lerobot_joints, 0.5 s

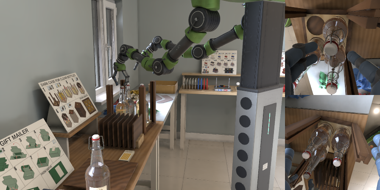R joints -17 55 52 29 -65 146, 788 66 1165, 9 16 -98, -64 -75 -18, 126, tips 0 -75 145, 12 74 146, -12 74 146. L joints 6 42 68 -14 -78 -157, 741 309 1096, -7 -4 -100, 87 49 -8, 49, tips 0 33 146, 12 -32 146, -12 -32 146. Torso joints 751. Base. Camera -839 1306 1414, 78 -59 -21, -60 -80 -1
{"right_j1.pos": -17.2, "right_j2.pos": 55.0, "right_j3.pos": 52.2, "right_j4.pos": 28.5, "right_j5.pos": -65.1, "right_j6.pos": 146.3, "right_grip.pos": 100, "right_thumb_x.pos": 0.0, "right_thumb_y.pos": -75.0, "right_thumb_z.pos": 145.2, "right_index_x.pos": 11.5, "right_index_y.pos": 73.8, "right_index_z.pos": 146.5, "right_middle_x.pos": -11.5, "right_middle_y.pos": 73.8, "right_middle_z.pos": 146.5, "left_j1.pos": 5.7, "left_j2.pos": 42.3, "left_j3.pos": 68.4, "left_j4.pos": -13.8, "left_j5.pos": -78.0, "left_j6.pos": -157.5, "left_grip.pos": 39, "left_thumb_x.pos": 0.0, "left_thumb_y.pos": 33.4, "left_thumb_z.pos": 145.7, "left_index_x.pos": 11.5, "left_index_y.pos": -32.4, "left_index_z.pos": 146.4, "left_middle_x.pos": -11.5, "left_middle_y.pos": -32.3, "left_middle_z.pos": 146.4, "t1.pos": 751.3, "forward.pos": 0.0, "left.pos": 0.0, "turn_left.pos": 0.0}

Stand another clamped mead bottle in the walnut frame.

{"right_j1.pos": -17.2, "right_j2.pos": 55.1, "right_j3.pos": 52.1, "right_j4.pos": 28.5, "right_j5.pos": -65.1, "right_j6.pos": 146.3, "right_grip.pos": 100, "right_thumb_x.pos": 0.0, "right_thumb_y.pos": -74.9, "right_thumb_z.pos": 145.0, "right_index_x.pos": 11.5, "right_index_y.pos": 74.1, "right_index_z.pos": 146.2, "right_middle_x.pos": -11.5, "right_middle_y.pos": 74.1, "right_middle_z.pos": 146.2, "left_j1.pos": 5.3, "left_j2.pos": 41.2, "left_j3.pos": 67.0, "left_j4.pos": -16.1, "left_j5.pos": -75.9, "left_j6.pos": -153.7, "left_grip.pos": 29, "left_thumb_x.pos": 0.0, "left_thumb_y.pos": 25.8, "left_thumb_z.pos": 145.8, "left_index_x.pos": 11.5, "left_index_y.pos": -26.1, "left_index_z.pos": 146.4, "left_middle_x.pos": -11.5, "left_middle_y.pos": -26.0, "left_middle_z.pos": 146.4, "t1.pos": 751.3, "forward.pos": 0.0, "left.pos": 0.1, "turn_left.pos": 0.0}
